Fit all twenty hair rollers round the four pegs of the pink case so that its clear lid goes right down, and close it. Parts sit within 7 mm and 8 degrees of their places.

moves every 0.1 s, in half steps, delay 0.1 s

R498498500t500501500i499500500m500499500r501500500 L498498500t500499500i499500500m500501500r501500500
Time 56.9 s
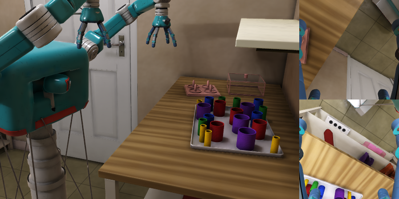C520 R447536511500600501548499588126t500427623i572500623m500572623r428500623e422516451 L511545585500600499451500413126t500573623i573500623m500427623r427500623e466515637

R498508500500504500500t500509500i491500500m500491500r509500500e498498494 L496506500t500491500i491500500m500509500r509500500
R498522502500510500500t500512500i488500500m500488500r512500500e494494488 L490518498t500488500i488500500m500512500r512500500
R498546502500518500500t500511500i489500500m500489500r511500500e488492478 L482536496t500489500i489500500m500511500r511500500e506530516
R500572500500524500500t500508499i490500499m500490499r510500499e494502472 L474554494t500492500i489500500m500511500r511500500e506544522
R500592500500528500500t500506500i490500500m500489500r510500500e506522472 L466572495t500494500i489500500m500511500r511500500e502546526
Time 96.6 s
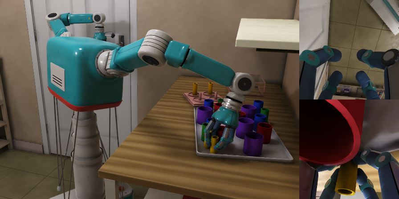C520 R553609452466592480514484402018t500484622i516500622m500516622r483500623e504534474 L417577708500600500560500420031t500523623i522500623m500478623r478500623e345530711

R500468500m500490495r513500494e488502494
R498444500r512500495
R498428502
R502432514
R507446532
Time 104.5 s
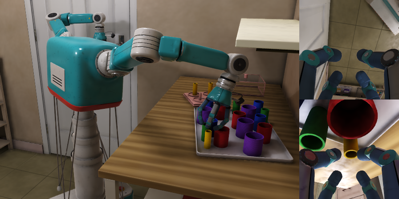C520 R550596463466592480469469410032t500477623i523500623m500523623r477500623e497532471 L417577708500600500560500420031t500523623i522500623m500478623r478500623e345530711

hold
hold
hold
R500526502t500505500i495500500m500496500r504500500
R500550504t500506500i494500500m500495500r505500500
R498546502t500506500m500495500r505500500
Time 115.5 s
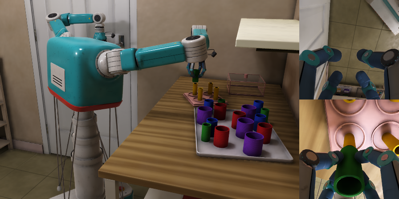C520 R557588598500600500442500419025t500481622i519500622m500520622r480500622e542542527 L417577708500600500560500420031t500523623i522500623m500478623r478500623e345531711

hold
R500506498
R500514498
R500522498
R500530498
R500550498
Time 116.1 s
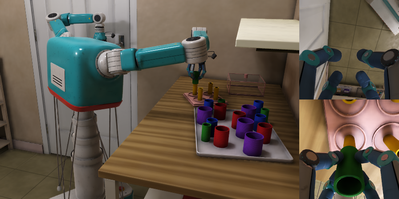C520 R557590598500600501442500419025t500481622i519500622m500520622r480500622e543544526 L417577708500600500560500420031t500523623i522500623m500478623r478500623e345531711

R500564498
R500556498e502516498
R500540498
R500518500500500498500
R498504500
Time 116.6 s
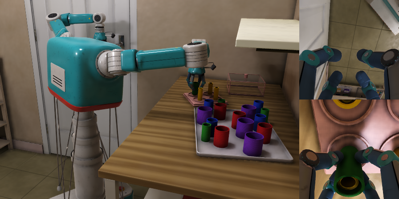C520 R557605598500600501442500419025t500481622i519500622m500520622r481500622e543549526 L417577708500600500560500420031t500523623i522500623m500478623r478500623e345531711

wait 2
Rt500507497i489500495m500490496r510500496
R500496498t500502499i496500499m500497499r504500499
R500494498t500499500i501500500m500501500r499500500
R500490500t500498500i502500500m500502500r498500500
R498478500t500497500i503500500m500503500r497500500
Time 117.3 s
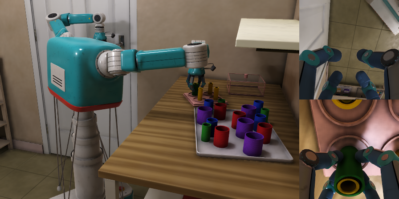C520 R557605598500600500442500419027t500480622i520500622m500520622r480500622e543549526 L417577708500600500560500420031t500523623i522500623m500478623r478500623e345531711

R498466498t500496500i504500500m500504500r496500500
R500452494i504500500m500503500r497500500
R504444486t500497500i504500500m500503500r497500500
R513458460500502500500t500497501m500502501r497500501
R523476434500506500500i502500501m500502501
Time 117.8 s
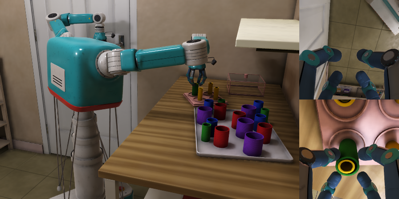C520 R557596597500600500442500419036t500475622i525500622m500525622r475500622e543545525 L417577708500600500560500420031t500523623i522500623m500478623r478500623e345531711

R531494411500508502500t500498501i502500501
R534504403500510500500m500501500r499500500
R534508399500510500500
R534506399500510500500
R536506399500512500500
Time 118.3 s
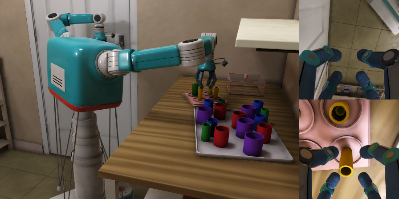C520 R566595574500600500436500423041t500473623i527500623m500527623r473500623e537543507 L417577708500600500560500420031t500523623i522500623m500478623r478500623e345531711

R536506401500512500500
R533506407500510500500
R529506418500510500500
R521504440500508500500
R513500460498506500500
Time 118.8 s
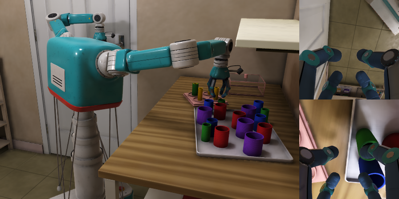C520 R576597549500600501428500430041t500473623i527500623m500527623r473500623e528542493 L417577708500600500560500420031t500523623i522500623m500478623r478500623e345531711

R506498482498504500500
R502498494
hold
hold
R500516502t500505500i495500500m500496500r504500500
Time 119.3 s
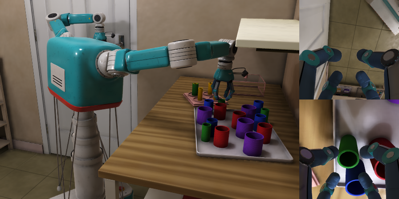C520 R578598543500600500426500433041t500473623i527500623m500527623r473500623e527541491 L417577708500600500560500420031t500523623i522500623m500478623r478500623e345531711

R502532502m500495500
R502530500t500506500i494500500r505500500
R500516500t500501500i498500500m500499500r501500500
Rt500505498i492500497m500493498r507500498
R498496498t500501500i499500500m500498500r502500500
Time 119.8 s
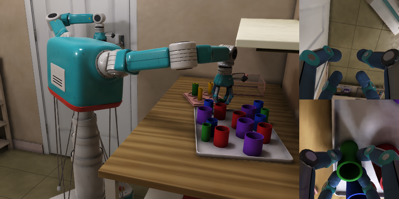C520 R579604544500600500426500432031t500478623i522500623m500523623r477500623e528543492 L417577708500600500560500420031t500523623i522500623m500478623r478500623e345531711

R500482498t500505498i493500497m500494498r506500498
R500464500t500509497i487500495m500488495r512500495
R498452500t500511495i484500493m500485493r515500493
R494448502t500509496i487500494m500488494r512500494e496484500
R482460518t500506497i490500496m500491496r509500496e498486502
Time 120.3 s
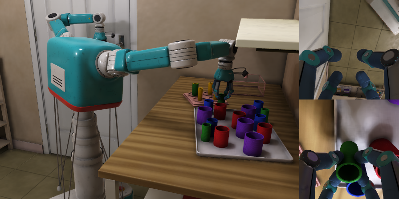C520 R578596544500600500426500432025t500481622i518500622m500520622r480500622e527542492 L417577708500600500560500420031t500523623i522500623m500478623r478500623e345531711

R473470536t500505498i492500497m500493497r507500497e502492506
R473458548t500504498i493500497m500494498r506500498e508490516
R479438556e516494526
R489444568i494500497e531498546
R501466582
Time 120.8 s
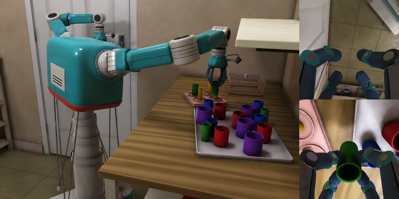C520 R573584556500600500426500433026t500481622i519500622m500520622r479500622e529539496 L417577708500600500560500420031t500523623i522500623m500478623r478500623e345531711

R510484598t500505498i493500497r507500497
R512494608t500506498i492500497m500492497r508500497
R514496610i491500496m500491496r509500496
R514498608
R512500602i492500497m500492497r508500497
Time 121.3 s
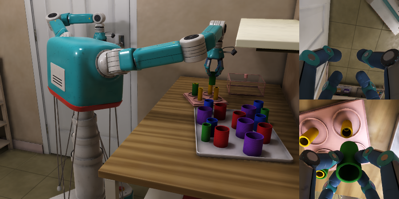C520 R575581583499600500426500433026t500481623i519500622m500520622r480500622e540541517 L417577708500600500560500420031t500523623i522500623m500478623r478500623e345530711

R509502590i493500497m500493497r507500497
R507504566t500505498m500494498r506500498
R505504542t500504498i494500498
R502500520m500495498r505500498
hold
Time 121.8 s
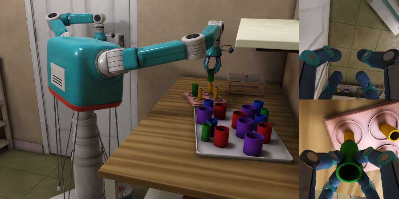C520 R577583602500600500426499433026t500481623i519500622m500520622r479500622e543542538 L417577708500600500560500420031t500523623i522500623m500478623r478500623e345530711

hold
Ri493500497m500493497r507500497
Rt500505498i492500497
R500502494
R502506490m500492497r508500497
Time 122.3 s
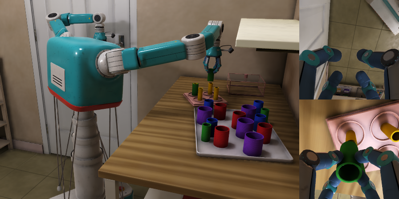C520 R577583602500600500426500433026t500481622i519500622m500520622r480500622e543542539 L417577708500600500560500420031t500523623i522500623m500478623r478500623e345530711

R502506492
R500508498
R498516500
R498528500
R500550498
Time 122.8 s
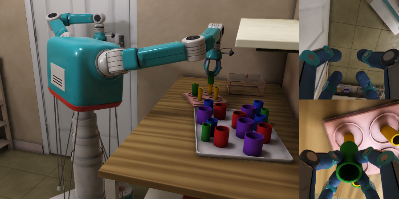C520 R577587601500600500426500433026t500481622i519500622m500520622r480500622e544544538 L417577708500600500560500420031t500523623i522500623m500478623r478500623e345530711

R500564498
R500558500
R498540500
R498518500
R500504498
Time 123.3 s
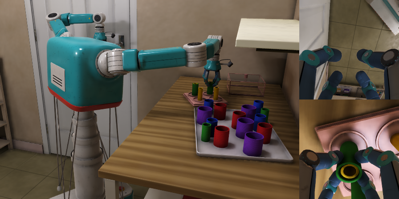C520 R577601601500600500426500432026t500481622i519500622m500520622r480500622e545550536 L417577708500600500560500420031t500523623i522500623m500478623r478500623e345530711

Rm500493498r507500498
hold
Rt500504498i494500497m500495498r505500498
Rt500501499i498500499m500498499r502500499
R498494500t500499500i501500500m500501500r499500500
R498492500t500498500i502500500m500502500r498500500
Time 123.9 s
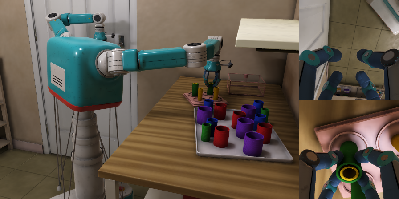C520 R578601601500600500426500433027t500481622i519500622m500521622r479500622e545550536 L417577708500600500560500420031t500523623i522500623m500478623r478500623e345530711

R498488498t500497500i503500500m500503500r497500500
R500478498t500496500i504500500m500504500r496500500
R502466494t500495500i506500500m500504500r496500500
R508462476500502498500t500496500
R517464452502506496500t500497501i504500501m500502501r498500501
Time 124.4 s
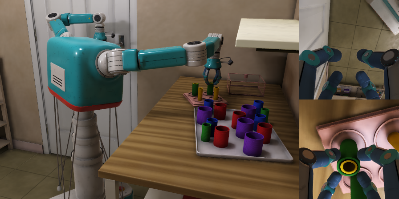C520 R578597601500600500426500433036t500476623i524500622m500525623r475500622e544549536 L417577708500600500560500420031t500523623i522500623m500478623r478500623e345530711

R529478426502510494500m500502501e491484442
R537494407502512492500e489488432
R540502399502512492500r499500500e485494428
R542504397502512492500
R542504397502512492500
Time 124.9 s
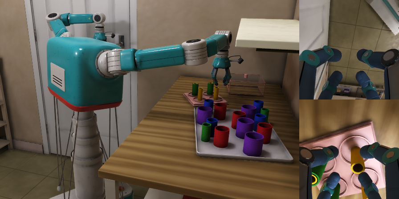C520 R587593581506600501421505439041t500473623i528500623m500527623r473500623e542545521 L417577708500600500560500420031t500523623i522500623m500478623r478500623e345531711

R542502395502512492500
R542502395500512492500
R540504397500514492500
R542504397502514492500
R542504397502512492500
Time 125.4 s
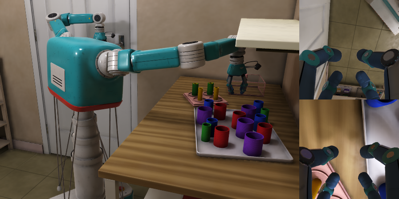C520 R599594553513599501415512449041t500473623i528500623m500527623r472500623e536545505 L417577708500600500560500420031t500523623i522500623m500478623r478500623e345531711

R542504397502512492500
R542502399502512492500
R538502405502512492500
R533502415500512492500
R525500436500510492500
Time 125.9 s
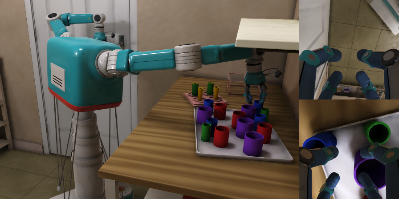C520 R611596526520598502410519460041t500473623i528500623m500527623r472500623e533546498 L417577708500600500560500420031t500523623i522500623m500478623r478500623e345531711

R517500460500508494500
R508500480
hold
hold
hold
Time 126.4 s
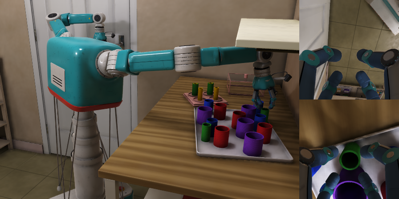C520 R616597516524597500409522465041t500473623i528500623m500527623r472500623e532546498 L417577708500600500560500420031t500523623i522500623m500478623r478500623e345531711

R502524500t500506500i494500500m500494500r505500500
R502548500
R502548500t500506500i494500500m500494500r505500500
R500532500t500502499i497500499m500497499r503500499
R498514500t500506498i492500497m500492497r508500497
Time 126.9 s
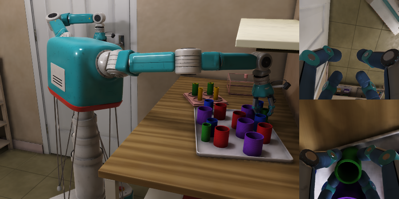C520 R616605516524597500409522465030t500479624i522500623m500522624r477500623e533549498 L417577708500600500560500420031t500523623i522500623m500478623r478500623e345531711

R498500500t500501500i499500500m500499500r502500500
R500482500t500501500m500499500r499500500
R500464500t500504498i495500498m500494498r504500499
R498444500t500507496i490500495m500489495r509500496
R498432498t500505498i492500497m500491497r507500498
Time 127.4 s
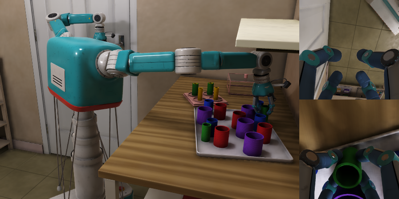C520 R616602516524597500409522465027t500480623i520500623m500521623r479500622e533549498 L417577708500600500560500420031t500523623i522500623m500478623r478500623e345531711

R494438502i495500498m500492497
R488456510t500507497i491500496m500489495r509500496
R472474530e486478486
R455488551500500502500t500506498i492500497m500490496r508500497
R439496567m500491496r507500497
